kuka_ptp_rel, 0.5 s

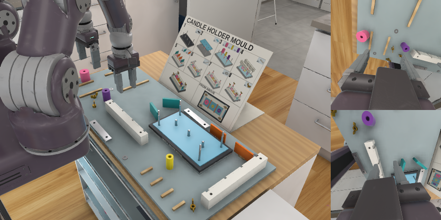R joints -44 45 24 77 -1 35 -45, 388 121 128, 0 -2 -100, 100 0 0, 42. L joints 26 20 37 105 1 18 -21, 353 328 152, 0 -1 -100, 10 -99 1, 90. Torso joints 816. Base. Camera -27 -658 687, 48 64 -61, 80 -60 0

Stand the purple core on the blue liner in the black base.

R: PTP_REL {A1 -8.86, A2 14.73, A3 -7.24, A4 -16.70, A5 0.57, A6 8.65, A7 8.35}
L: PTP_REL {A1 10.69, A2 2.63, A3 -0.98, A4 -3.00, A5 -0.16, A6 1.76, A7 7.68}
